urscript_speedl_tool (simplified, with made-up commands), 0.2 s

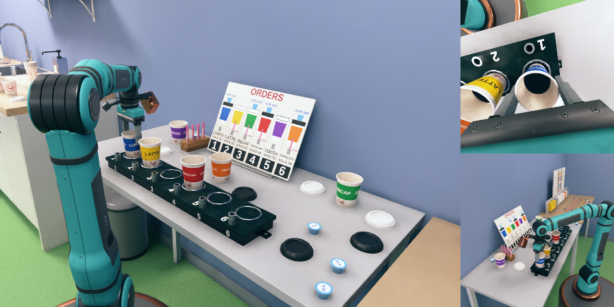R -355 462 1276, 0 100 0, -72 0 70, 70. Base. Camera 572, 1 37 93, 100 -2 0

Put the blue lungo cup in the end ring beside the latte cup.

speedl(in_tool([0.002, -0.001, 0.000, 0.00, 0.00, 0.00]), a=5)
rq_move(104)
set_base([0.000, 0.000, 0.00])
